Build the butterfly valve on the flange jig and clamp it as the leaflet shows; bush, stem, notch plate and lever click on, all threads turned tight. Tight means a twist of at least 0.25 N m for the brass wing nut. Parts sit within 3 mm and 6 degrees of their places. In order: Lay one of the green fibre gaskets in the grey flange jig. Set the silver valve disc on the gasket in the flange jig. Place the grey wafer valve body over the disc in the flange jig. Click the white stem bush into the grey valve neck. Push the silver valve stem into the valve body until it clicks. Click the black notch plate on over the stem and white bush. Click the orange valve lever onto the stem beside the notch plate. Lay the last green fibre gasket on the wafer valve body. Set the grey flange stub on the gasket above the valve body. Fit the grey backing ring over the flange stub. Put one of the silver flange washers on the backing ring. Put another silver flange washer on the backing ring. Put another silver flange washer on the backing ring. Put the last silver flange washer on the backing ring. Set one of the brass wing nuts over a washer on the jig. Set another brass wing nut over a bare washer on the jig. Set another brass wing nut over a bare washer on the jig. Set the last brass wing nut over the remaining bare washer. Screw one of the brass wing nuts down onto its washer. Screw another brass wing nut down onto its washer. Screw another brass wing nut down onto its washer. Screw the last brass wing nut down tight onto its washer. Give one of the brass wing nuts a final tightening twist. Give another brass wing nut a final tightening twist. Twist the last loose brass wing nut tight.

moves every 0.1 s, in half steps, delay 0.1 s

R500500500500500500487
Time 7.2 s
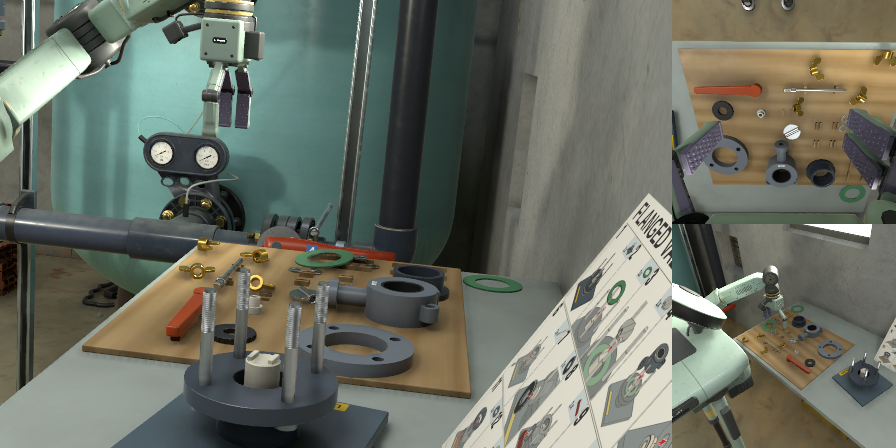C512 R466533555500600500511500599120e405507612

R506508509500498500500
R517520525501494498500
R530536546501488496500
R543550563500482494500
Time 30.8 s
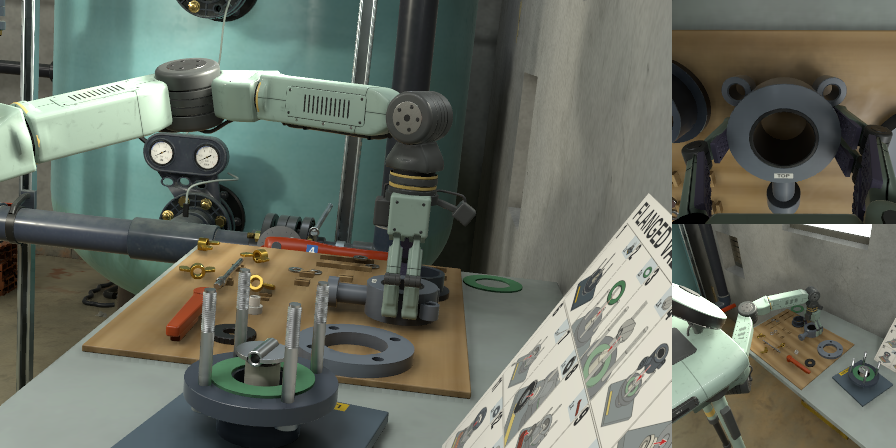C512 R531581546500600500487500401093e450523587

R477440440500530500500
R468434415500540502500
R461428405500546502500
R460428399500550500500
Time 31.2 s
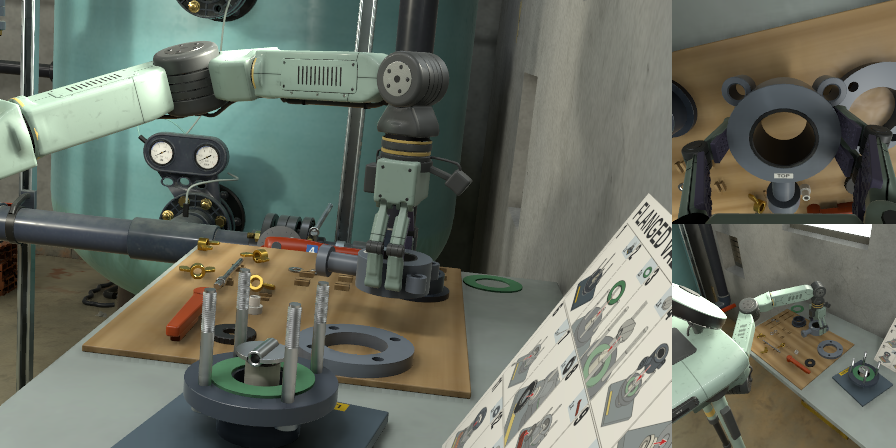C512 R526569532500600500465500406093e451518583

R460428397500550500500
R460434399500550500500
R459438395500552500500
R458446391500554500500
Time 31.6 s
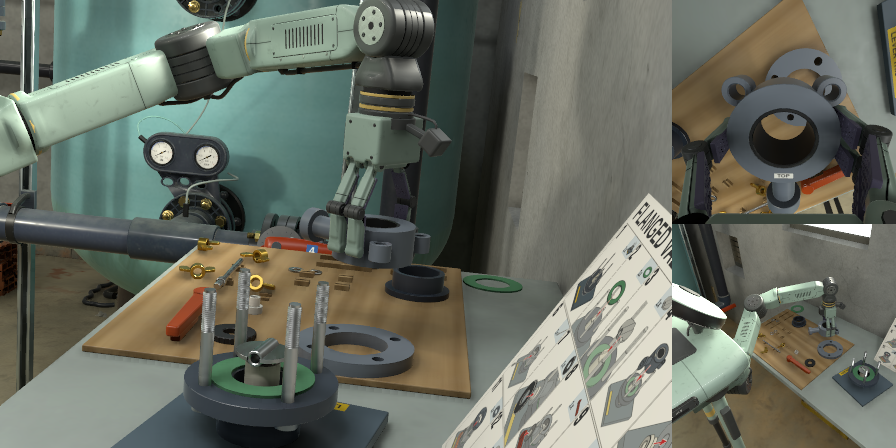C512 R517555510500600500432501426093e454511574

R455452386499556502500
R455462386499556502500
R455470386500558500500
R453480380500560500500
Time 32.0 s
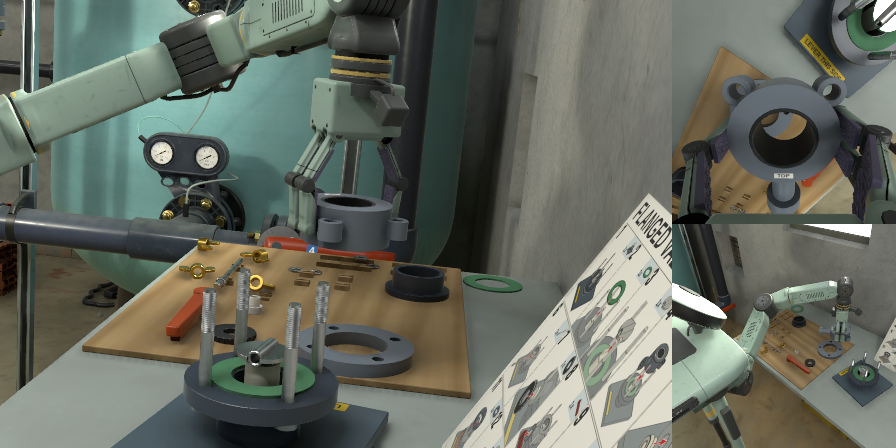C512 R508546486500600500408500461093e458508560

R454488382500558500500
R454496384498558500500
R455498388498556500500
R461498401498548500500
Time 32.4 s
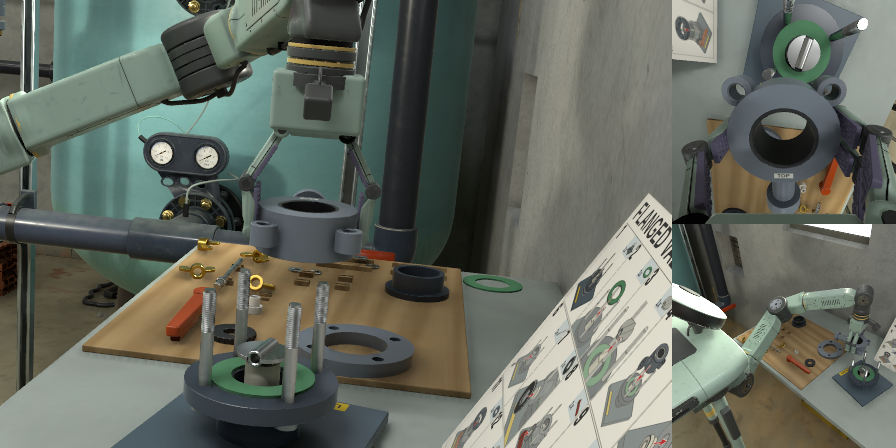C512 R498544460499600500400499504093e462508542

R469500419500538498500
R481508451500524498500
R490514478500512500500
R497510495498504500500
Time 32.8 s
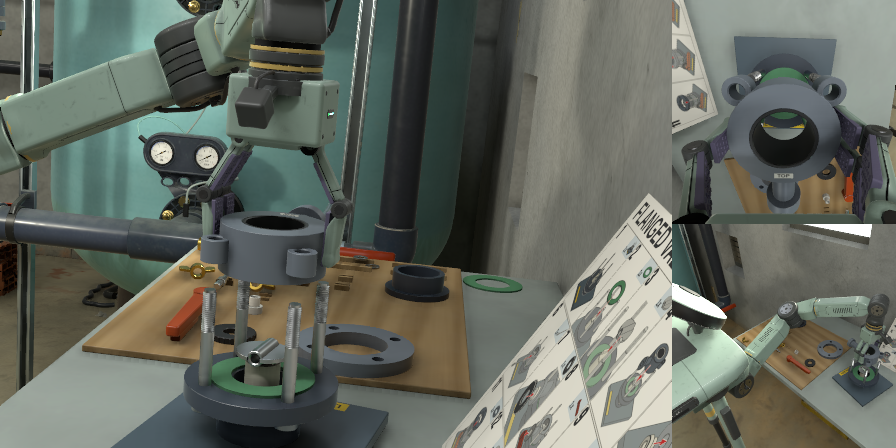C512 R492545446500600501404500528093e463509527

R500502498
hold
hold
hold
R499508502
